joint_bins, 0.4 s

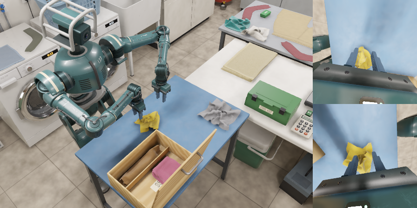R joints 71 -3 -89 97 72 -92 15, 314 111 884, 0 3 -100, -99 10 1, 42. L joints 91 73 -102 127 85 -78 -36, 350 279 919, 1 -6 -100, 100 -1 1, 38. Torso joints 402. Base. Camera 1146 -596 2084, -48 50 -72, 75 66 -4

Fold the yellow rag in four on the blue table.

117 130 117 134 116 133 145 97 128 128 128 128 128 128 128 89 128 128 128 128
